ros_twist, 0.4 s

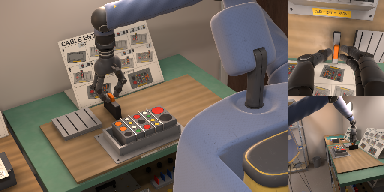R 866 70 980, 1 1 -100, -7 100 1, 23, tips 0 -24 177, 15 22 178, -15 22 178. Camera -682 598 1972, 78 -34 -53, -44 -90 -7

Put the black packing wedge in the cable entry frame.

twist: {linear: {x: -0.001, y: 0.000, z: -0.002}, angular: {x: 0.00, y: 0.00, z: 0.00}}
gripper: {position: 0.008}
thumb: {thumb_x: 0.000, thumb_y: 0.021, thumb_z: 0.000}
index: {index_x: 0.000, index_y: -0.021, index_z: 0.000}
middle: {middle_x: 0.000, middle_y: -0.021, middle_z: 0.000}
